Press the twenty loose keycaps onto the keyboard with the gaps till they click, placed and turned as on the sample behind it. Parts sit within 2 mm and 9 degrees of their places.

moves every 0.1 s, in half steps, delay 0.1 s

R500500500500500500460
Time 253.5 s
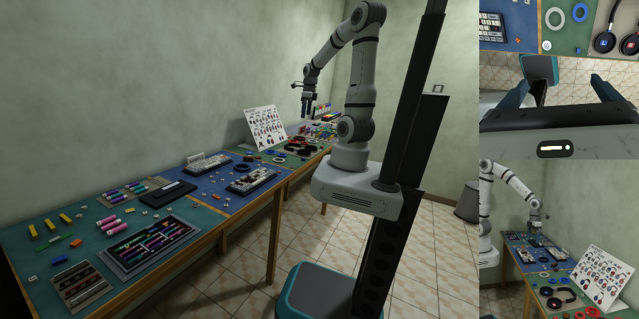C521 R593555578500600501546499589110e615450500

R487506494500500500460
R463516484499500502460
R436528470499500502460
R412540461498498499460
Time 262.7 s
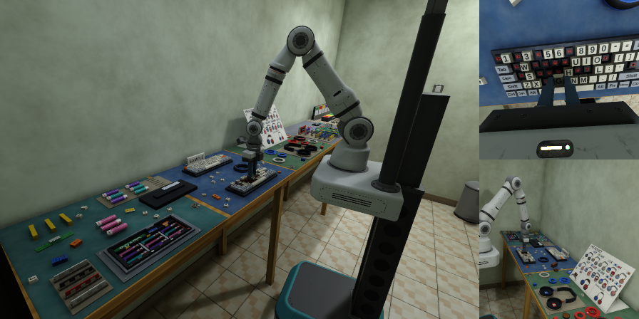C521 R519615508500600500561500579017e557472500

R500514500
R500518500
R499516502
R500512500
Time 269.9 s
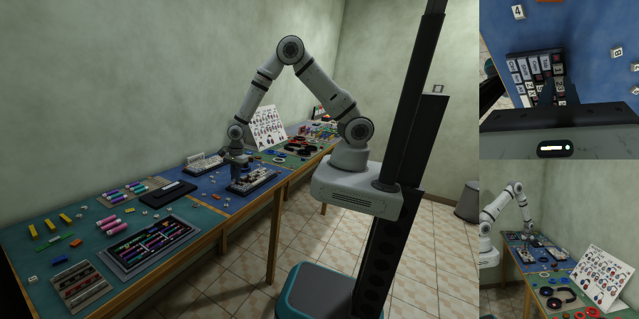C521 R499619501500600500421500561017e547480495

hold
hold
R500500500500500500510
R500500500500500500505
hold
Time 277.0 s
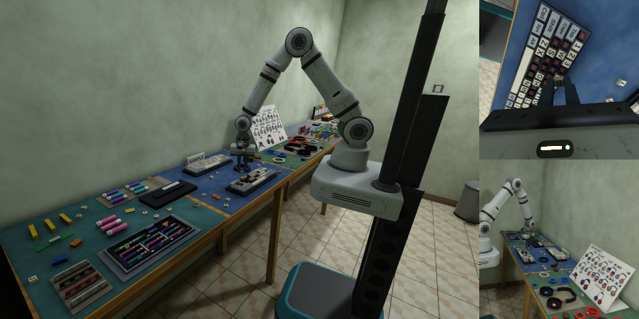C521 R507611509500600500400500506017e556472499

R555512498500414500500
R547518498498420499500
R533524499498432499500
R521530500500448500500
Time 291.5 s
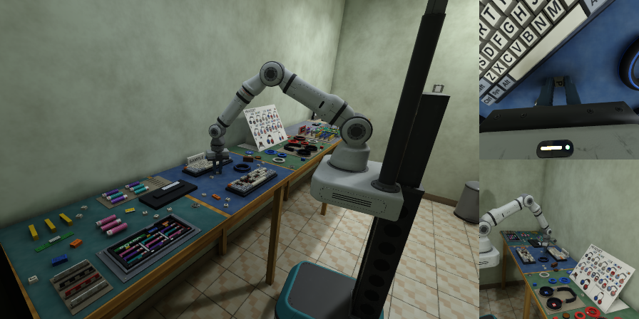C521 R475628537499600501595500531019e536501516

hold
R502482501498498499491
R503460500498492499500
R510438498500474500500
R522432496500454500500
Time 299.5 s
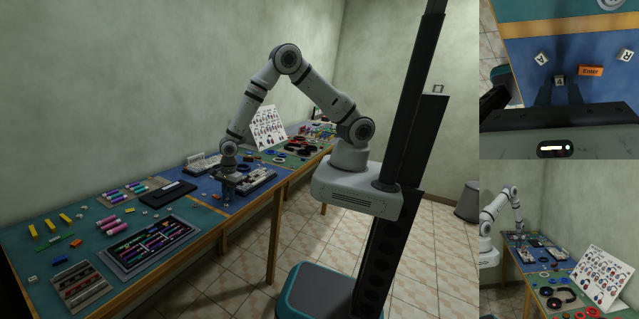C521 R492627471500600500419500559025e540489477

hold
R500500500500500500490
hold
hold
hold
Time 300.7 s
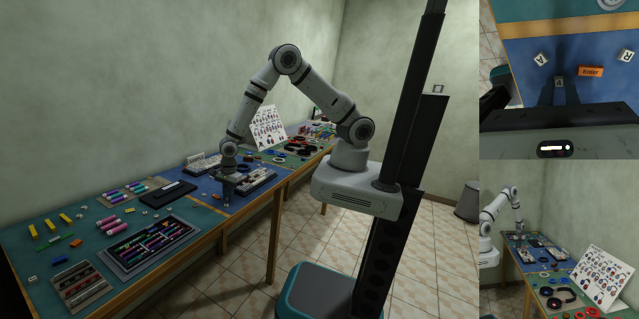C521 R492627471500600500419500559017e540488477

R509430526501556498500
R516442551501574498500
R524462573500584500500
R527482587500590500500
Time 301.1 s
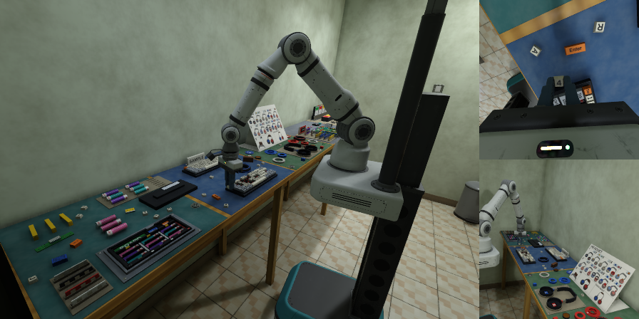C521 R495613476500600500445500583017e548479481

R529496592501590498500
R529504592501590498500
R529508589503590500500
R525520575503584500500
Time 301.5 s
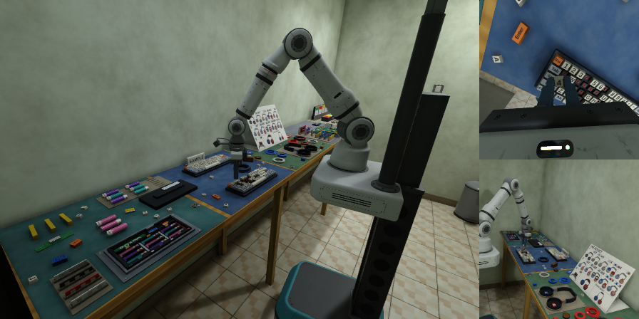C521 R501611495500600500508500600017e552475492

R518534555500574500500
R511540530500552500500
R505534512500528500500
R502518501502510501500
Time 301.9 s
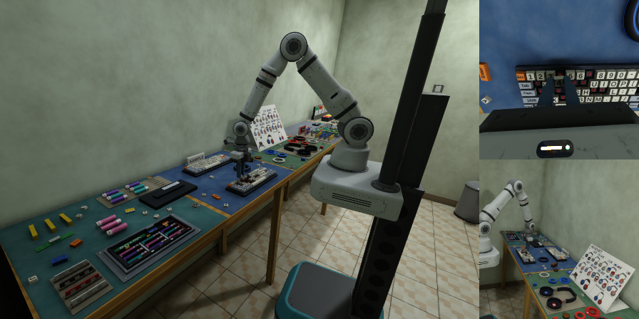C521 R505617508500600500557500582017e550478499

hold
R498500499500500500500
hold
hold
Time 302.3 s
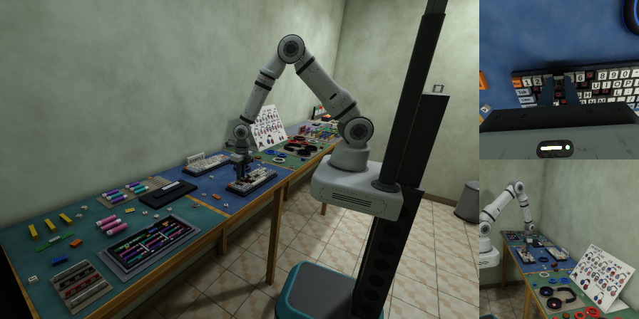C521 R505620508500600500561500579017e549479500

R500500500500500500510
R500500500500500500505
hold
hold
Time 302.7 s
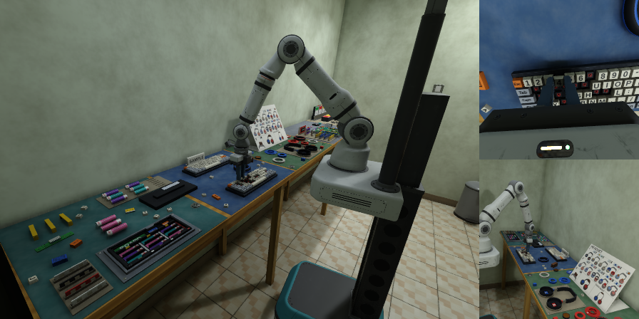C521 R505620508500600500561500579022e548479500

hold
hold
R500498500
R500496500500500500485
hold
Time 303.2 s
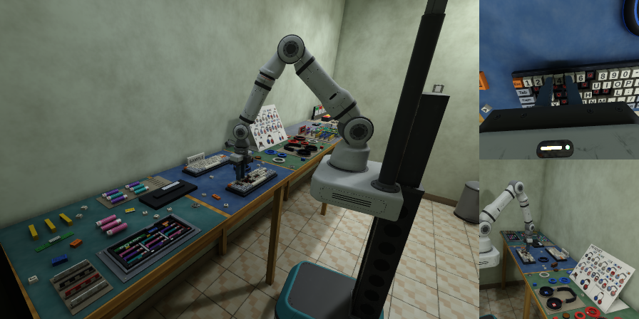C521 R505620508500600500561500579022e549479500

hold
hold
hold
R501508498
R501514498
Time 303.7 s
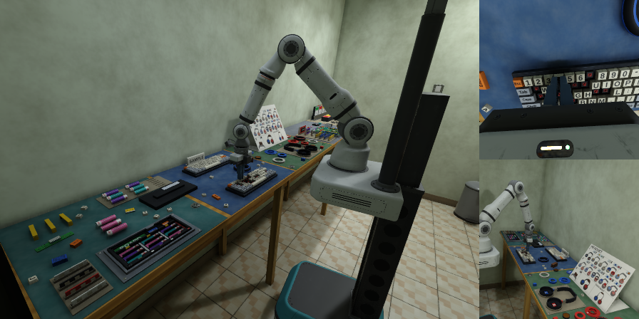C521 R505619508500600500561500579003e549479500

R500516500
R500518500
R500522500
R500524500
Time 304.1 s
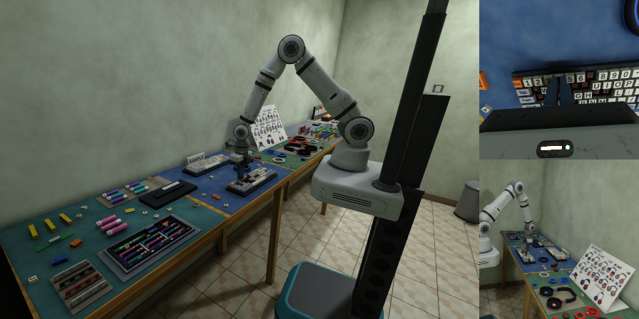C521 R505620508499600500561500579003e548479500

hold
hold
R500502500501500498522
R495480503501498498500
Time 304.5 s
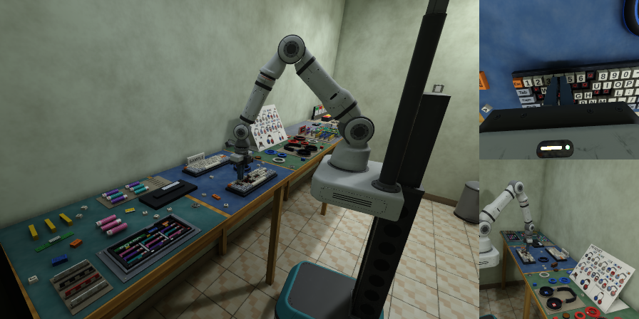C521 R505620508499600500561501579003e548479500

R470456513501494498500
R442444527500492500500
R415464537498490499500
R398488544498488499500
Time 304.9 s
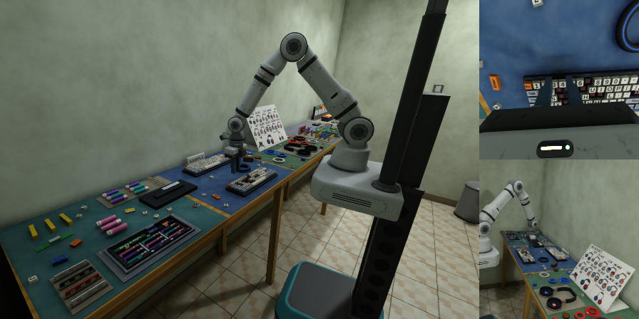C521 R497611512500600500557500582025e551477500

R393500547500488500500
R394504546502488501500
R406516541502488501500
R423530534499488502500
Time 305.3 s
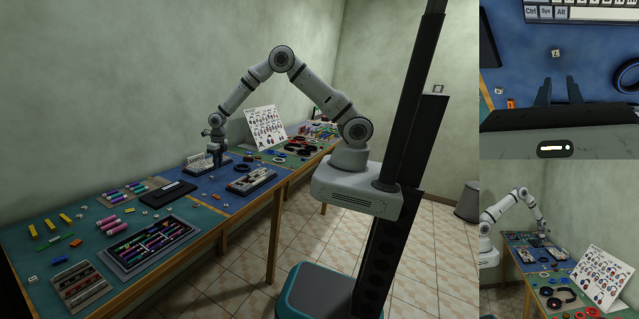C521 R475611522500600500550500587025e542488505

R453536520
R482534508502496501500
R499520502
R501506498
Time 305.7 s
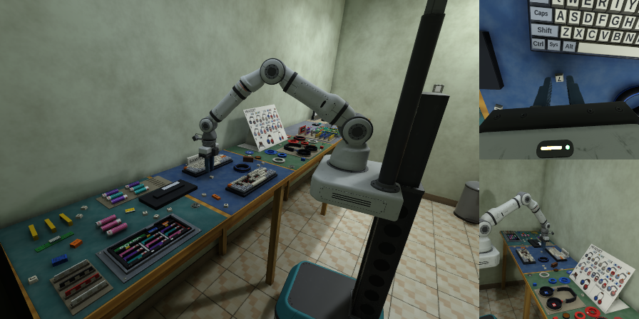C521 R466618526501600500546500589025e535499508

hold
hold
R508518494
R515536492
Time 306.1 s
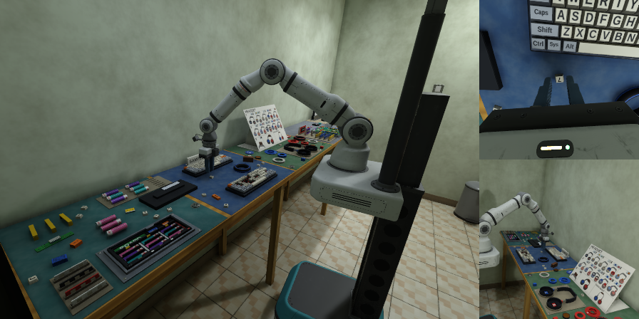C521 R467619525500600500545500589025e535499508

R514542493
R508536497
R504524498
R501510498
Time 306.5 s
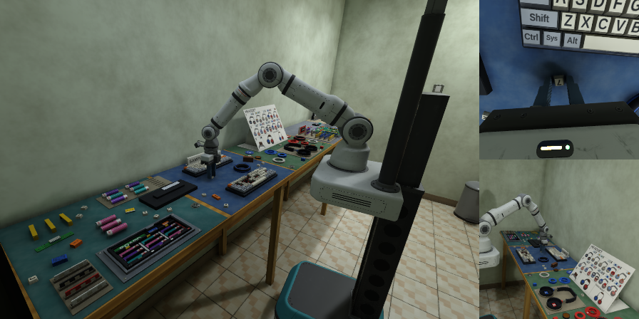C521 R469627524500600500545500589025e533502508

R500502500
R500502500500500500490
hold
hold
hold
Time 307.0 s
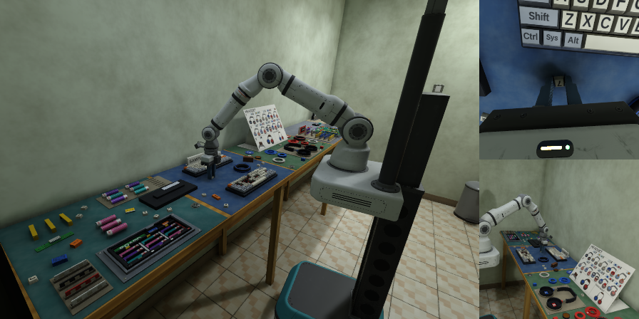C521 R469628524500600500545500589018e532503508

hold
hold
R502484501500500500491
R502468501500496500500
R503456500500482500500
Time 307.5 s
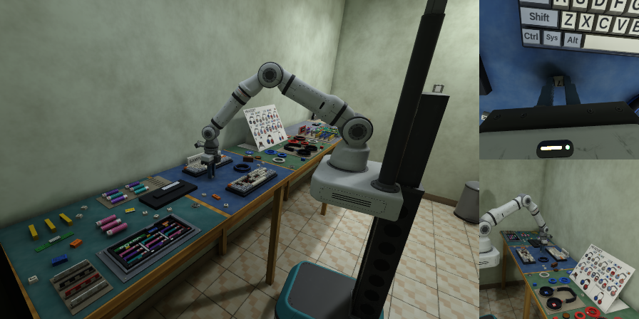C521 R469626524500600500545500589017e533502508

R507456498500466500500
R514454499500446500500
R523452498498430499500
R537458497498418499500
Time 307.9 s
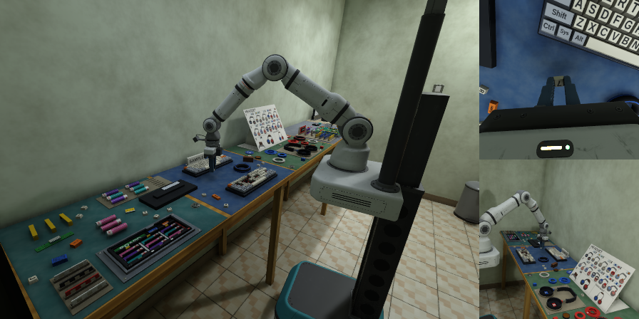C521 R470618524500600500523500597017e537495507

R545470497500412500500
R554484496500410500500
R556494496500408500500
R558498495500408500500
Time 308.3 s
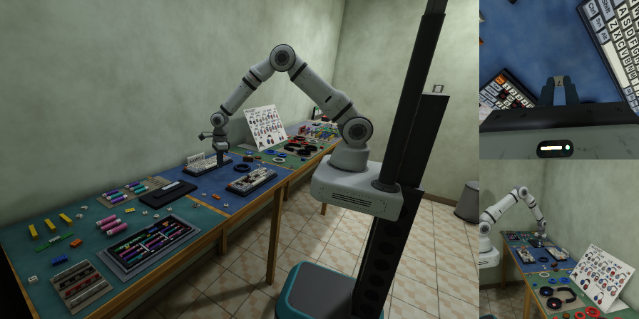C521 R479611523500600500462500592017e543486506

R558498495500408500500
R559500496500408500500
R559500496498410499500
R558500495498410499500
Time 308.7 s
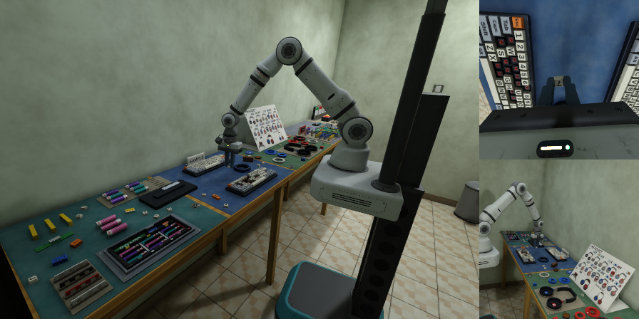C521 R492611522500600500412499548017e549480506

R558500495500408500500
R556502496500408500500
R556506496500408500500
R548514497500412500500
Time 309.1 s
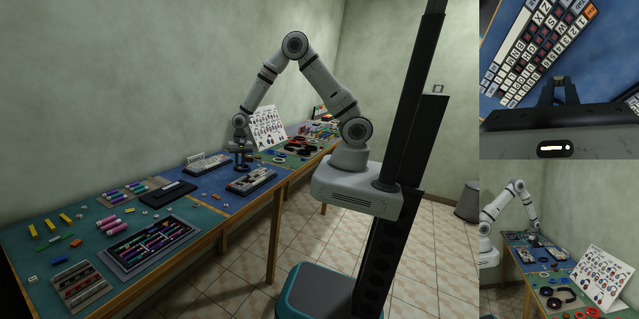C521 R505611521500600500403500475017e554475506

R540520497500416500500
R528526498498430499500
R517528499498448499500
R508526499500468500500
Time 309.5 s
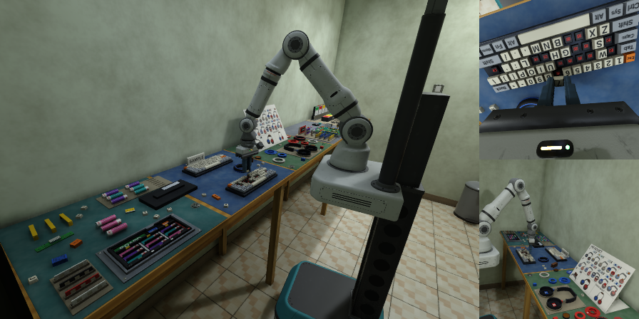C521 R513616520500600500431500428017e555475506

R503522500500484500500
R500512500
hold
hold
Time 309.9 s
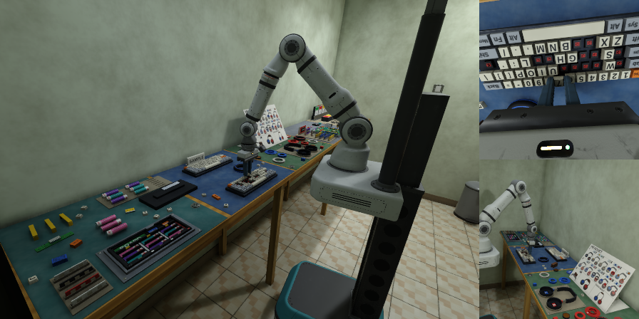C521 R513620520501600500439500421017e552477507

hold
R500500500500500500510
R500500500500500500505
hold
hold
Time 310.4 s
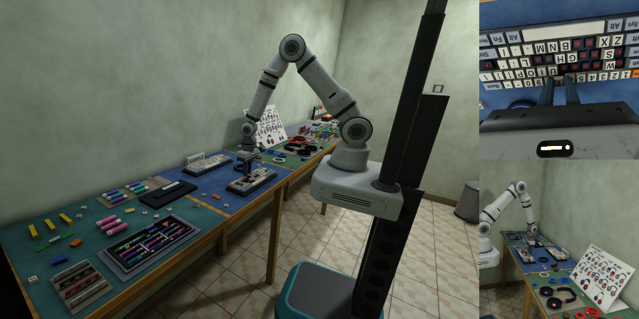C521 R513620520501600500439500421021e552477507

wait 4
R500498500
R500496500500500500484
hold
hold
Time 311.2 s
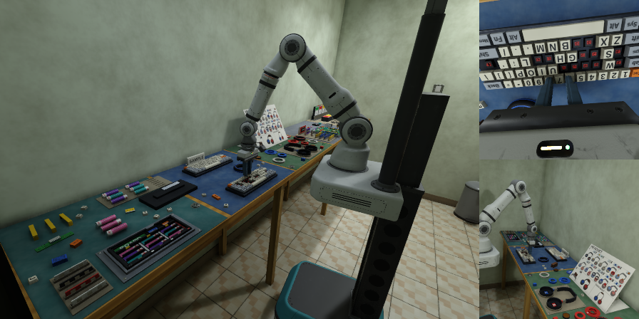C521 R513619520501600500439500421020e552477507

hold
hold
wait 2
R500506500
R500514500
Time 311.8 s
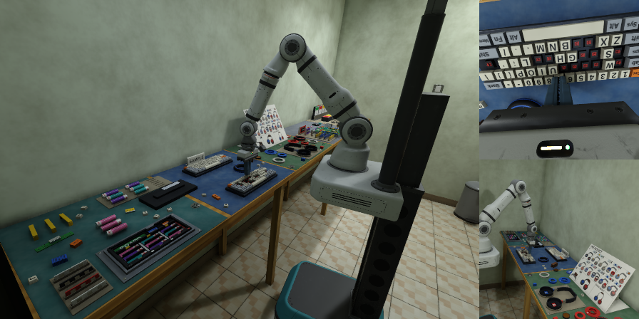C521 R513619520501600500439500421002e552477507

R500516500
R500518500
R500520500500500500500
R500522500
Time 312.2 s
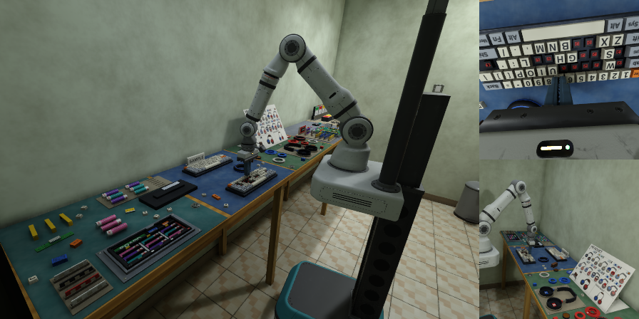C521 R513620520500600500439500421002e552478508

hold
hold
R502500501497502500523
R503480505497506500500
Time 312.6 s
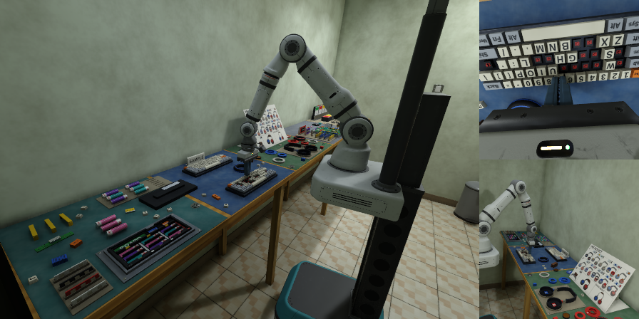C521 R513620520500600501439501421002e552478507

R510456528500526500500
R519444554500548500500
R527462579500568500500
R531486596500578500500
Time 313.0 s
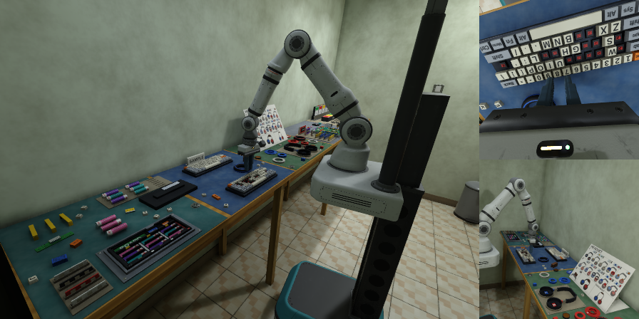C521 R516612525500600500426500433023e558473509

R534498601500582500500
R536500602501582498500
R534502601501582498500
R532504600501582498500
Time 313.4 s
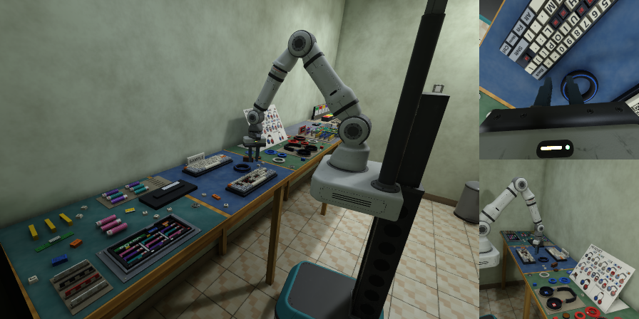C521 R523611546500600500401500486025e564473521

R529516586501578498500
R525530569501568498500
R514538539501546498500
R505534515502524501500
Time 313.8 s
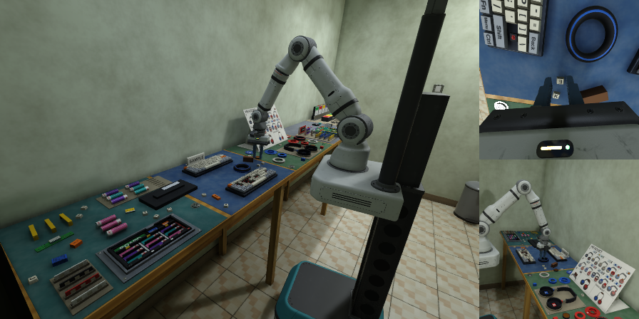C521 R530614564500600500409500541025e566477532

R502520501
hold
hold
hold
